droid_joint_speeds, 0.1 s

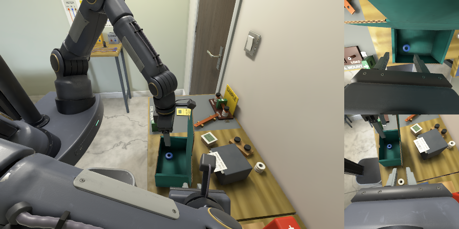R joints 23 48 10 66 14 73 -111, 573 -242 180, 0 67 -74, 100 0 -1, 24. L joints -31 53 -6 88 -22 45 39, 498 -10 118, 9 0 -100, -5 -100 0, 68. Torso joints 577. Base. Camera 527 -431 579, -3 77 -64, 100 6 1

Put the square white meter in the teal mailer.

[0.00, 0.00, 0.00, 0.00, 0.00, 0.00, 0.00, 0.78, 0.45, -0.37, 0.17, 0.00, -0.08, 0.23, -0.90, 0.33, 0.000, 0.000, 0.000, 0.00]
